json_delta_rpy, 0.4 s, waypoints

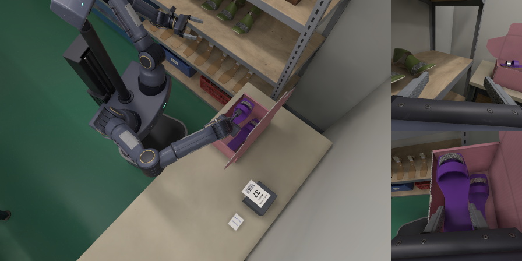R 576 75 162, 9 58 -81, 97 -24 -7, 48. L 186 480 216, 98 16 -7, 16 -99 2, 110. Base. Camera 665 -431 1329, -19 31 -93, 90 44 -3

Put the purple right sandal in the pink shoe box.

{"right": {"position": {"x": 2.4, "y": 6.1, "z": -81.1}, "rotation": {"roll": -10.3, "pitch": 5.6, "yaw": 0.7}, "grip": 0.35}, "left": {"position": {"x": 0.3, "y": 0.5, "z": -0.3}}, "base": {"forward": -0.1, "left": 0.1, "turn_left": 0.0}}
